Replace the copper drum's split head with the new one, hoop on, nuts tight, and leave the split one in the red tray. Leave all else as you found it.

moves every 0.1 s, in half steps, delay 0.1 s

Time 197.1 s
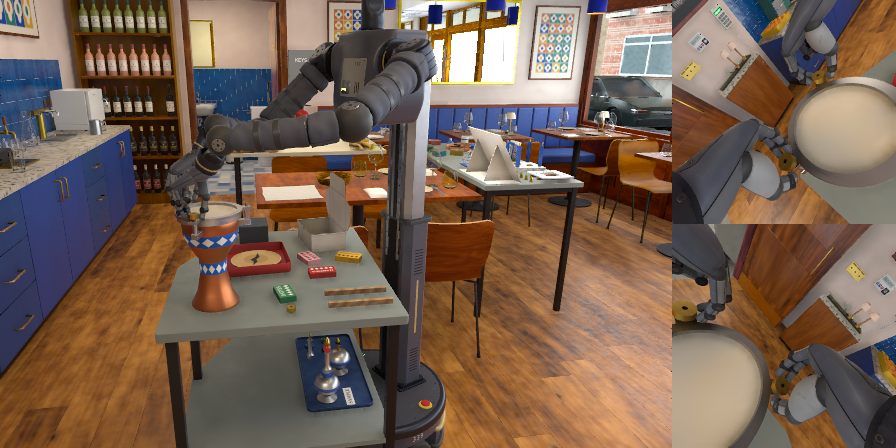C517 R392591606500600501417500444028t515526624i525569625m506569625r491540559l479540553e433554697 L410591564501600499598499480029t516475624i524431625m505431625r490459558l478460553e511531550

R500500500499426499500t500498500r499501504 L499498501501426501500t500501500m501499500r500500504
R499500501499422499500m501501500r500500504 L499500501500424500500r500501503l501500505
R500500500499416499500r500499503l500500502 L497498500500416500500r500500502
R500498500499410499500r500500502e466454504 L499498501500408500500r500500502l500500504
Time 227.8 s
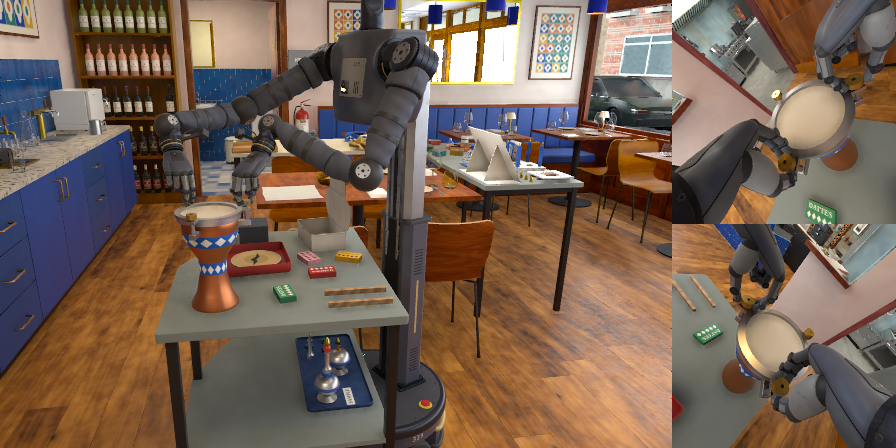C517 R393591605500600500549500413021t515528624i524564625m507564625r490543556l478542551e422537689 L437591598500600500557500582023t515471625i524434625m507434626r491460566l479461560e523570586

L501500499500606500500t501483494i499508497m499509496l501500497e553476403
L501500499500612500500t500483495i499509498m500510497r500500497l501499497
Rt500507499 L499500499501612499500t500482495r500500497
L499500499501614499500t500481494i499509498m500510497l500500498
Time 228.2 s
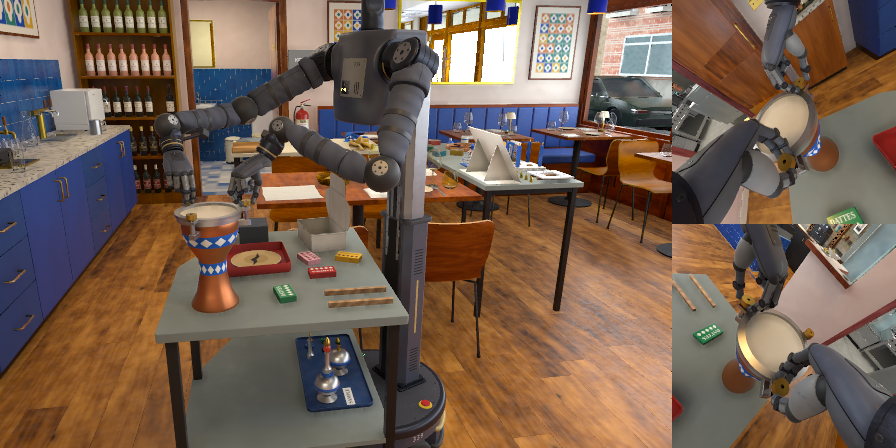C517 R393591605500600500549500413021t515528624i524564625m507564625r490543556l478542551e422537689 L437591597500600499595500530020t517470624i524435625m506435625r491460562l479461556e530565571

Ri499497499r500500501 L500500500503614500500t499482495i499507498m500509497r500500497l500500498
Rt500506498m500498499 L499500499503610500500t499486496i499505499m500507498l500500498
Rt500505499i499498500r500499502l501499501 L499500499501608499500t498490497i499503499m501505498r500499497l500499498
Rt500504499i500499500m500499500r500499502l501499502 L497500500500608500500t498493498i499502499m501504498l500499498
